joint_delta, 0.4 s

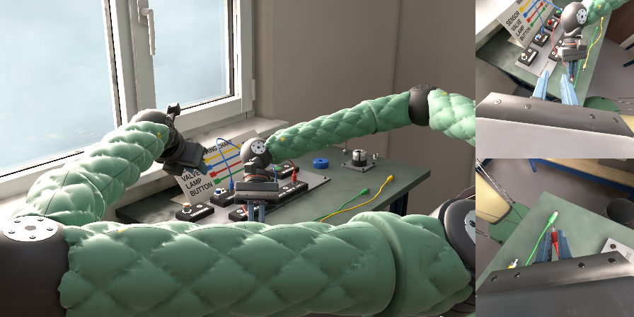R joints 91 22 -100 95 -44 67 -85, 658 141 46, -56 45 -69, 60 80 3, 12. L joints 126 73 -121 121 -60 41 -26, 694 282 234, 36 -68 -64, -89 -47 0, 24. Torso joints 468. Camera -236 844 666, 76 -55 -35, -59 -80 -2

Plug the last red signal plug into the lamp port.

R572514496502425543435488 L497500503500499500500500
